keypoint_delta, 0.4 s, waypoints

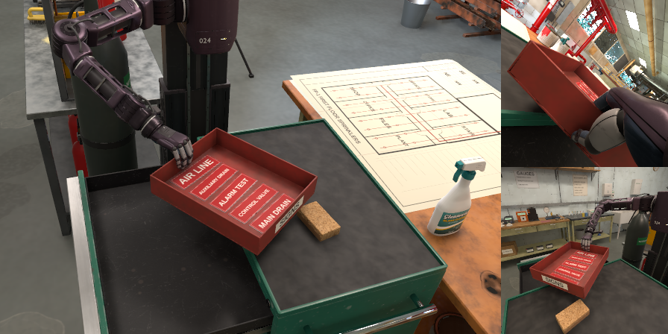R -111 823 1017, 36 92 -16, 84 -39 -38, 0, tips 14 30 104, 18 43 104, 5 40 104, -10 38 102, -23 41 91. Camera 1876, 5 63 77, 100 -8 0

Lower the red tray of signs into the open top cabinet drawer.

R459498502493497475486496466t502539474i498486493m500491494r501497498l501499499
